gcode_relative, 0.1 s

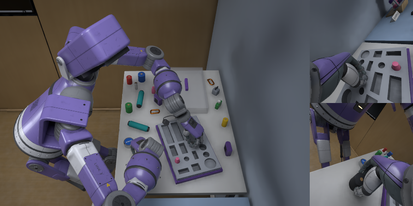R 283 -108 47, 0 0 -100, -46 89 0, 45, tips 15 17 125, 24 77 126, 6 76 126, -10 40 66. L 522 -47 59, 0 0 -100, -87 50 0, 7, tips 16 -35 125, 25 -58 126, 6 -57 125, -10 -43 56. Base. Camera 351 -761 1141, 1 66 -75, 100 -1 0

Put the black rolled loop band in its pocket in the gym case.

T1 G91 G1 X0.0 Y0.0 Z0.0 A0.0 B0.0 C0.0 S39.2
T1 M100 (thumb) 0.0 -4.0 0.0
T1 M100 (index) 0.0 -1.9 0.0
T1 M100 (middle) 0.0 -1.7 0.0
T2 G91 G1 X0.1 Y0.0 Z-2.8 A0.0 B0.0 C0.0 S0.0
T2 M100 (thumb) -1.0 6.0 2.0
T2 M100 (index) 1.0 -4.0 1.0
T2 M100 (middle) 0.0 -2.0 0.0
